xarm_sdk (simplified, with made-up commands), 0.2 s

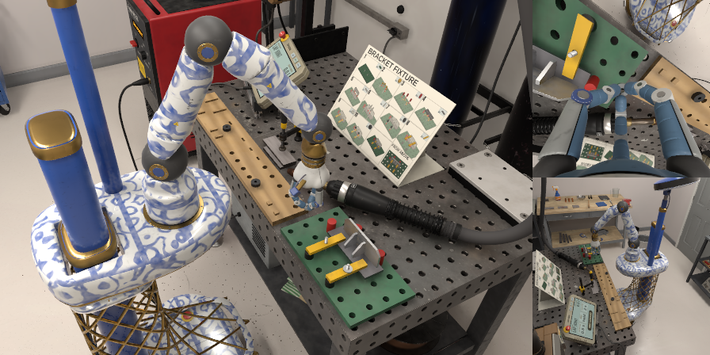R 383 -160 116, -1 2 -100, -1 100 2, 9, tips 0 -10 146, 12 6 146, -12 6 146. Base. Camera -161 -922 1031, 36 66 -66, 88 -47 0
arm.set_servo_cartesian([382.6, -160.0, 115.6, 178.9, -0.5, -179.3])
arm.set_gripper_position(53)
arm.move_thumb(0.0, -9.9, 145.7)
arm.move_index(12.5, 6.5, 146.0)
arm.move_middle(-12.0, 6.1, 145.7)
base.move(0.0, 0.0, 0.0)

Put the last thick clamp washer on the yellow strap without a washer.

arm.set_servo_cartesian([382.7, -220.4, 115.9, 179.0, -0.4, -180.6])
arm.set_gripper_position(0)
arm.move_thumb(0.0, -3.4, 142.5)
arm.move_index(1.2, 1.2, 140.2)
arm.move_middle(-1.5, 0.9, 140.0)
